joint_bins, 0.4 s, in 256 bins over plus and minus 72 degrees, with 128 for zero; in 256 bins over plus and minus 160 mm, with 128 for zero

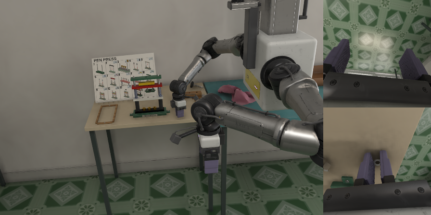R joints 47 71 -82 109 -116 64 28, 380 -405 772, 0 0 -100, -26 96 0, 14. L joints 66 90 -62 130 92 -93 41, 340 420 1049, 0 0 -100, 0 -100 0, 94. Torso joints 344. Base. Camera 457 1200 1628, 1 -89 -45, -100 2 -8

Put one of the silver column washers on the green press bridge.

137 137 136 142 138 142 124 0 128 128 128 128 128 128 128 255 128 128 128 128
